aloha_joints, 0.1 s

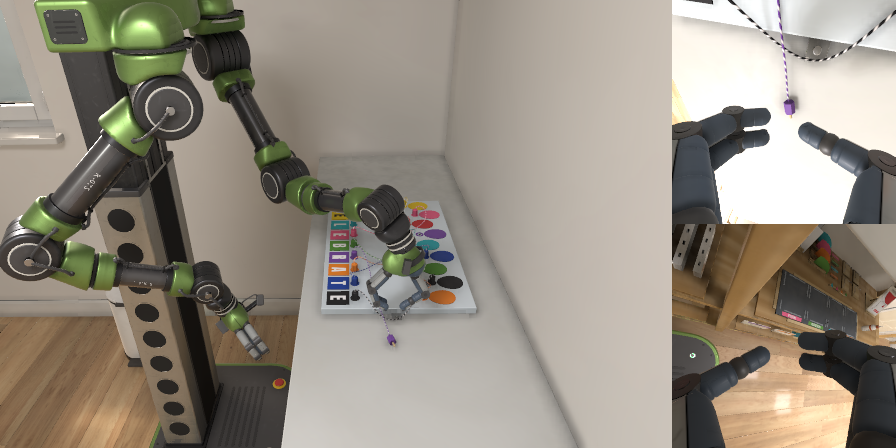R joints -23 -56 122 8 -44 76, 204 -243 774, 59 -36 -72, 22 -79 57, 26, tips 0 -22 129, 12 21 130, -12 21 131. L joints -48 37 68 -16 -79 -126, 508 -267 935, -18 -20 -96, 98 3 -19, 25, tips 0 22 129, 12 -20 131, -12 -20 131. Torso joints 648. Base. Camera 418 -1103 1629, -3 87 -50, 100 2 -3
[-0.839, 0.645, 1.185, -0.285, -1.378, -2.193, 0.20, 0.000, 0.022, 0.129, 0.012, -0.020, 0.131, -0.012, -0.020, 0.131, -0.409, -0.979, 2.132, 0.132, -0.763, 1.331, 0.20, 0.000, -0.022, 0.129, 0.012, 0.021, 0.130, -0.012, 0.021, 0.131, 0.648, 0.000, 0.000, 0.000]

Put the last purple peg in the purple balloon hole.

[-0.904, 0.654, 1.125, -0.399, -1.277, -2.274, 0.20, 0.000, 0.022, 0.129, 0.012, -0.021, 0.130, -0.012, -0.020, 0.130, -0.421, -0.979, 2.132, 0.126, -0.762, 1.346, 0.21, 0.000, -0.022, 0.129, 0.012, 0.021, 0.130, -0.012, 0.021, 0.131, 0.648, 0.000, 0.000, 0.000]
